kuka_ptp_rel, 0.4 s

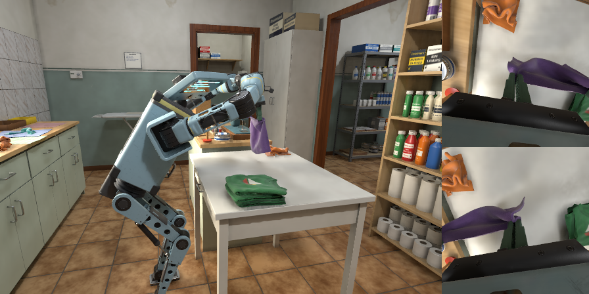R joints 146 22 -82 82 100 -104 63, 553 -100 1112, 21 0 -98, -1 -100 0, 4. L joints 153 20 -92 80 -73 97 -120, 556 83 1114, 21 0 -98, -2 -100 0, 5. Torso joints 338. Base. Camera 7 -1364 1291, 24 94 -25, 97 -25 1

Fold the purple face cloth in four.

R: PTP_REL {A1 -1.75, A2 -2.87, A3 -1.04, A4 -9.51, A5 -3.73, A6 1.14, A7 -7.02}
R: GRIP(0.0)
L: PTP_REL {A1 -2.54, A2 -4.43, A3 -0.76, A4 -10.36, A5 -2.80, A6 -0.83, A7 -6.22}
L: GRIP(6.3)
